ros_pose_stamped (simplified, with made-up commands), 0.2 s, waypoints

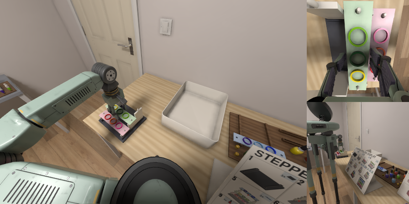R 585 211 889, 1 0 -100, -82 57 0, 60. Base. Camera 236 4 1348, 69 3 -73, 5 -100 0
pose: {position: {x: 0.5848, y: 0.2108, z: 0.8894}, orientation: {x: -0.466, y: 0.885, z: -0.002, w: 0.002}}
gripper: {position: 0.0598}
base: {forward: 0.0000, left: 0.0000, turn_left: 0.000}

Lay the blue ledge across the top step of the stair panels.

pose: {position: {x: 0.5848, y: 0.2108, z: 0.8940}, orientation: {x: -0.466, y: 0.885, z: -0.002, w: 0.003}}
base: {forward: -0.0001, left: 0.0000, turn_left: 0.000}
